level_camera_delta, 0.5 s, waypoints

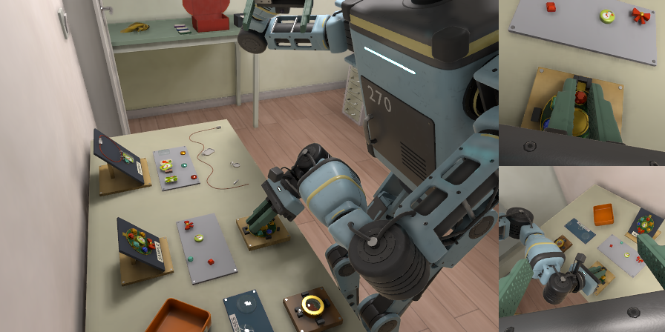R 52 176 785, -21 53 -82, -97 2 26, 110. L 10 596 630, -69 68 -24, -33 -1 94, 14. Camera 1429, 0 56 83, 100 0 0

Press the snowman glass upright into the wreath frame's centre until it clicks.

R500500500 L486483497501493497517
